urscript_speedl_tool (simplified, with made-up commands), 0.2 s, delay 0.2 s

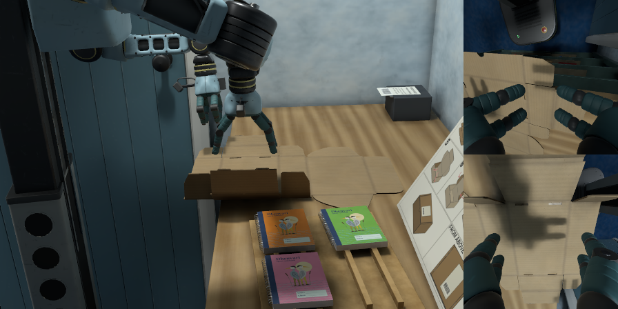R 4 506 1190, -1 100 0, -100 -1 7, 112, tips 19 -66 131, 19 66 131, -19 66 131, -19 -66 131. L -81 537 1417, 7 96 -27, 6 26 96, 37, tips 19 26 111, 19 -26 111, -19 -26 111, -19 26 111. Base. Camera 610, -2 40 91, 100 5 0

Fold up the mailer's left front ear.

right: speedl(in_tool([0.002, 0.000, 0.135, 0.00, 0.00, 0.00]), a=5)
right: rq_move(0)
right: set_thumb([0.000, 0.000, 0.000])
right: set_index([0.000, 0.000, 0.000])
right: set_middle([0.000, 0.000, 0.000])
right: set_ring([0.000, 0.000, 0.000])
left: speedl(in_tool([0.007, 0.016, 0.041, 0.29, 0.07, -0.02]), a=5)
left: rq_move(172)
left: set_thumb([0.000, 0.000, 0.000])
left: set_index([0.000, 0.000, 0.000])
left: set_middle([0.000, 0.000, 0.000])
left: set_ring([0.000, 0.000, 0.000])
set_base([0.000, 0.000, 0.00])
